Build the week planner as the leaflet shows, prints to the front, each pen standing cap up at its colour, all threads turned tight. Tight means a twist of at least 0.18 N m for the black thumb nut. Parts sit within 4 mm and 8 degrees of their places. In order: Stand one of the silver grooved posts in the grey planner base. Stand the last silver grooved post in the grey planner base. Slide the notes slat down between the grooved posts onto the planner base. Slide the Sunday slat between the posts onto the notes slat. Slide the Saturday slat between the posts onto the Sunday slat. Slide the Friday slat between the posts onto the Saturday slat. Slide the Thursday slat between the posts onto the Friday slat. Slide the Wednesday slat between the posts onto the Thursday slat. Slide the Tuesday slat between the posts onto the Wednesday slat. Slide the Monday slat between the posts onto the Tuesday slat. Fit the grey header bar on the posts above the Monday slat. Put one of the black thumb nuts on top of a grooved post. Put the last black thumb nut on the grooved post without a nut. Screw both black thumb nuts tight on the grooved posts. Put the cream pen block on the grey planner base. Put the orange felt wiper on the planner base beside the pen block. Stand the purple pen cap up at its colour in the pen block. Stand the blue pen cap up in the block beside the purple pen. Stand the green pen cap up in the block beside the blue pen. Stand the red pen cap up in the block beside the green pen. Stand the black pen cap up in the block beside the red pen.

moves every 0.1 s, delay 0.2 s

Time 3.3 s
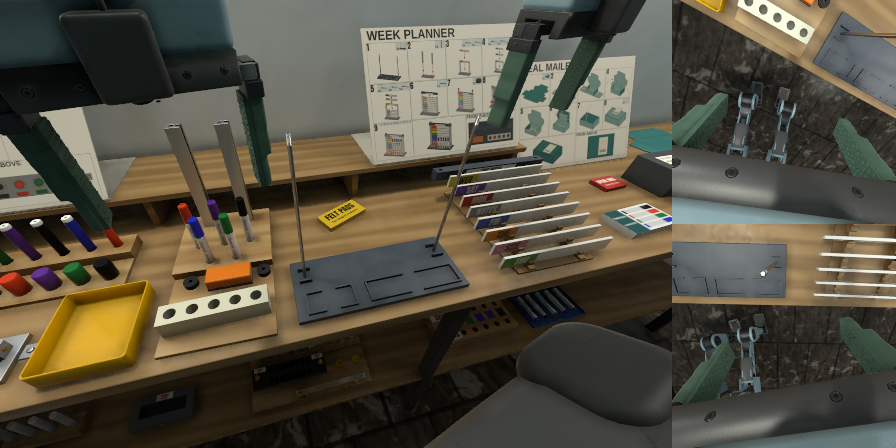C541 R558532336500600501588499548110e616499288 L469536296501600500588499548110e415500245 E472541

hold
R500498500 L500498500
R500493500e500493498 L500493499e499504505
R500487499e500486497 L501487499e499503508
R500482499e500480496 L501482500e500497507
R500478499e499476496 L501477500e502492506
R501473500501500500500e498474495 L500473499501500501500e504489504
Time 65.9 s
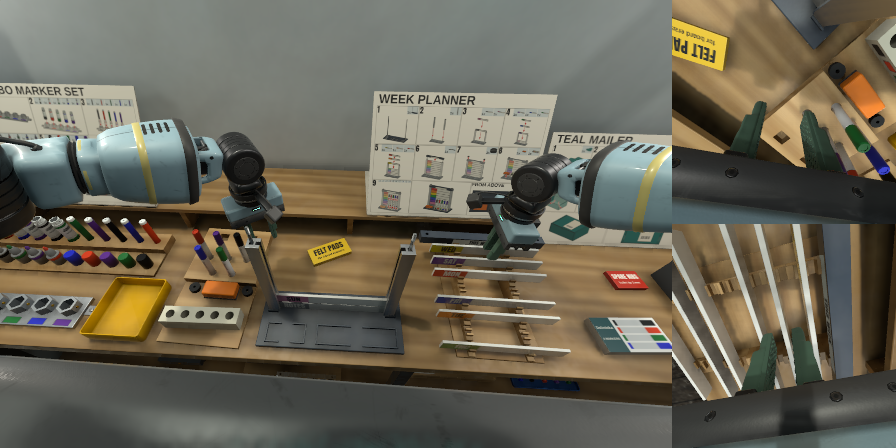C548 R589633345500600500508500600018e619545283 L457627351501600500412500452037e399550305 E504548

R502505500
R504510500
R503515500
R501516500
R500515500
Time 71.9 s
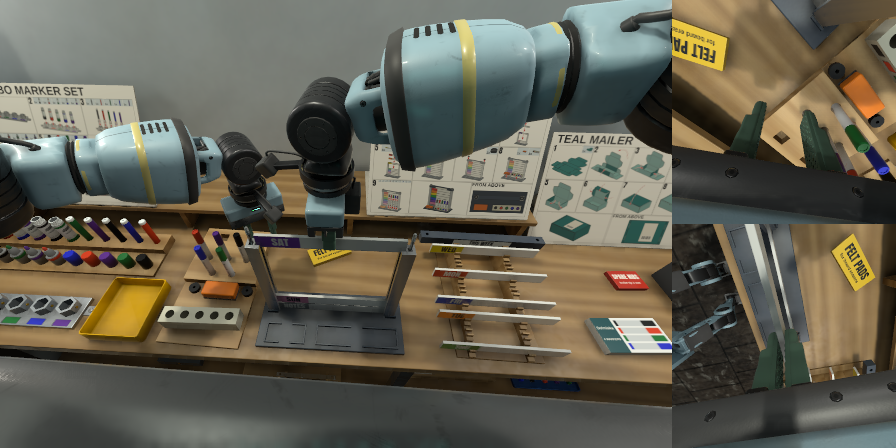C548 R497594322501600500506500600005e567519300 L457627350501600500412500452037e398550305 E504548

R499507500
R499518500
R500531500
R501540500
R500544500500500501500
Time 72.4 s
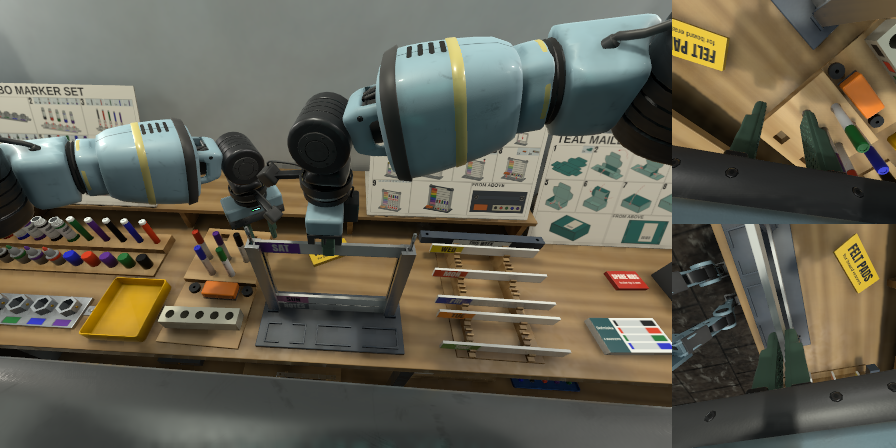C548 R497601322501600500506500600005e566523302 L457627350501600500412500452037e398550305 E504548

R500545500
R500545500
R500545500
R500540500
R499530500
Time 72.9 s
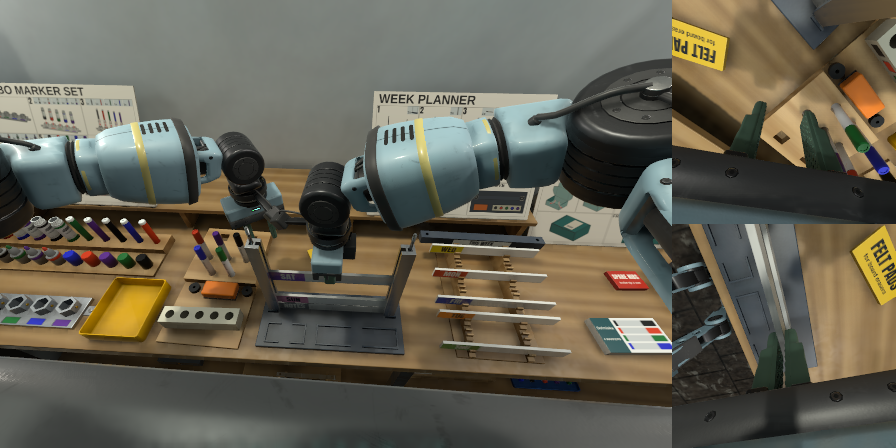C548 R497626322501600500506500600005e564538305 L457627350501600500412500452037e398550305 E504548

R500520500
R500514500
R500509499
R500504500
hold
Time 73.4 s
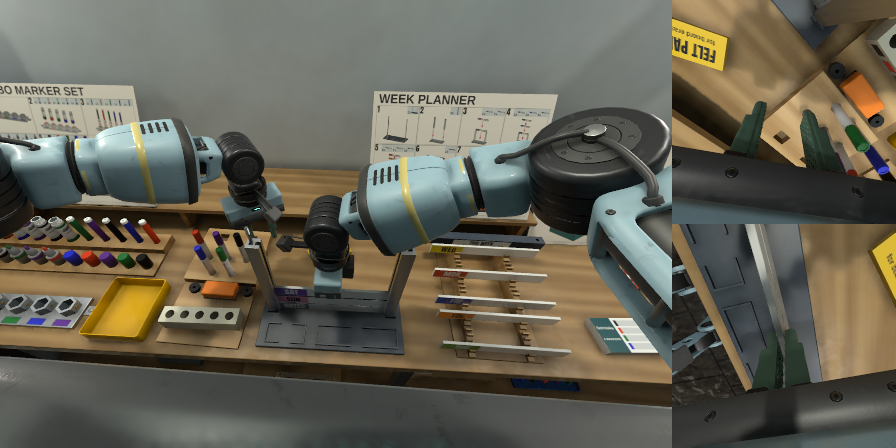C548 R497637322500600500506500600005e562546306 L457627350501600500412500452037e398550305 E504548

hold
hold
R500500500500500500513
hold
hold
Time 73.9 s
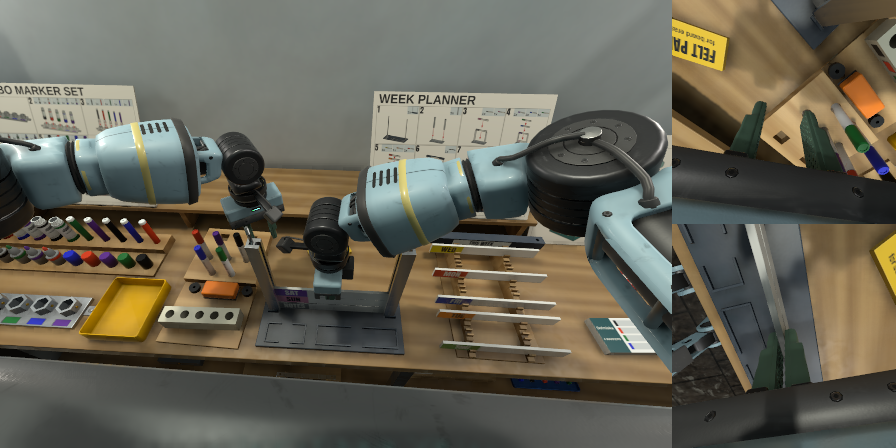C548 R497637323501600500506500600005e562546306 L457627350501600500412500452037e398550305 E504548

hold
R500499500
R500490500
R501480499
R503475496e507480498
